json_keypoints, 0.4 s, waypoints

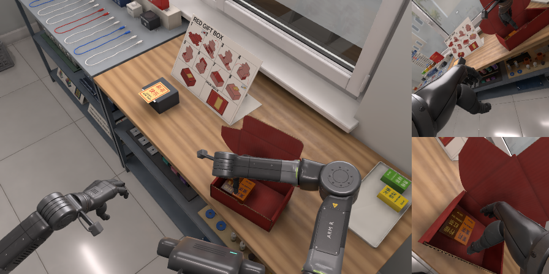R 522 -174 102, -11 -13 -99, 77 -63 0, 95, tips 15 -8 124, 21 102 125, 4 102 125, -13 102 122, -28 101 104. L 418 236 170, 14 -11 -98, -78 60 -18, 65, tips 15 -7 124, 21 -86 126, 4 -86 125, -13 -87 122, -28 -90 109. Base. Camera -97 -5 1115, 62 -4 -78, -7 -100 -1
{"right": {"points": [535.2, -158.1, 220.2, 478.1, -137.8, 101.9, 566.7, -210.4, 102.1], "thumb": [15.3, -7.8, 124.4], "index": [21.4, 102.1, 125.4], "middle": [3.6, 101.6, 125.4], "ring": [-12.6, 102.3, 121.5], "little": [-28.0, 101.0, 104.1]}, "left": {"points": [401.2, 249.3, 288.2, 384.9, 261.8, 162.6, 450.9, 210.7, 177.6], "thumb": [15.1, -6.7, 124.4], "index": [21.1, -86.4, 125.8], "middle": [4.1, -86.5, 125.4], "ring": [-12.6, -87.0, 121.7], "little": [-27.9, -89.5, 109.0]}, "base": [0.0, 0.0, 0.000]}

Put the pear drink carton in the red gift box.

{"right": {"points": [422.9, -273.8, 252.9, 363.9, -256.6, 134.6, 458.1, -324.3, 134.7], "thumb": [15.4, -12.0, 123.2], "index": [21.3, 105.9, 124.7], "middle": [3.6, 105.1, 125.5], "ring": [-12.6, 106.2, 121.6], "little": [-28.2, 103.5, 102.9]}, "left": {"points": [401.0, 248.3, 288.2, 384.7, 261.0, 162.7, 450.8, 209.9, 177.6], "thumb": [15.0, -7.0, 124.3], "index": [21.1, -86.1, 125.8], "middle": [4.1, -86.3, 125.4], "ring": [-12.5, -86.7, 121.7], "little": [-27.8, -89.7, 109.0]}, "base": [0.0, 0.1, 0.000]}
